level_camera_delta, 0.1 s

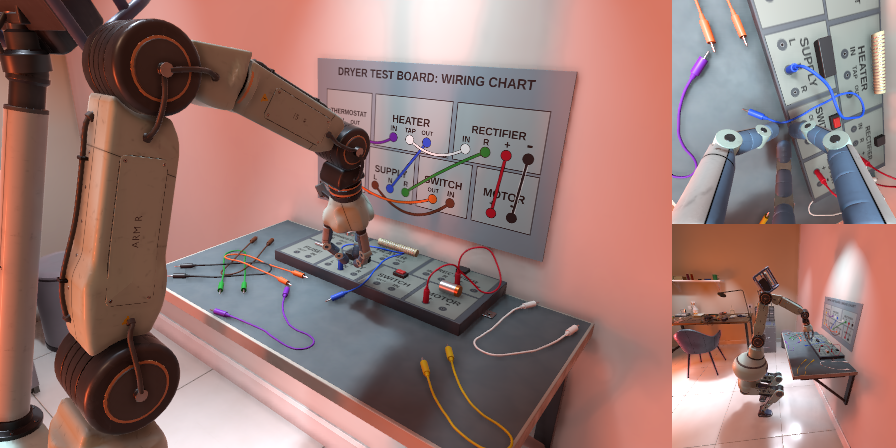R 38 409 875, 11 96 27, 99 -13 4, 14, tips 0 -15 147, 13 8 147, -13 8 147. Base. Camera 505, 0 36 93, 100 -1 0

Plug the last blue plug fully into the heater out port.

R503526493504486496501t500500500i500500500m500500500
